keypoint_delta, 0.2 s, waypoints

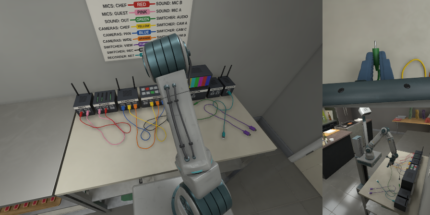R 99 659 423, 14 90 -40, -95 0 -31, 10. Base. Camera 738, 0 74 67, 100 0 0

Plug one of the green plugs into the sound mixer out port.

R436498483502499505523499507 B500500500
